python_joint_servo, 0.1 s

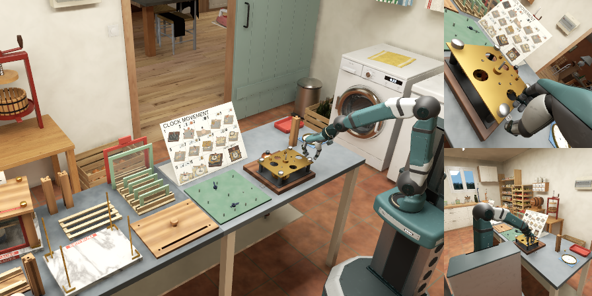R joints 69 0 126 17 0, 241 -423 108, 0 0 -100, 36 -93 0, 30, tips 15 23 125, 21 69 125, 4 69 125. Torso joints 471. Base. Camera 1505 781 1186, -45 -72 -53, -86 52 3
arm.servo_j([1.199, -0.001, 2.197, 0.304, -0.001])
arm.gripper.move(0.030)
arm.move_thumb(0.015, 0.023, 0.125)
arm.move_index(0.021, 0.069, 0.125)
arm.move_middle(0.004, 0.069, 0.125)
torso.move(0.471)
base.move(0.000, 0.000, 0.000)

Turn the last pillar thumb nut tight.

arm.servo_j([1.169, 0.037, 2.154, 0.309, -0.005])
arm.gripper.move(0.031)
arm.move_thumb(0.016, 0.023, 0.125)
arm.move_index(0.021, 0.070, 0.125)
arm.move_middle(0.004, 0.070, 0.125)
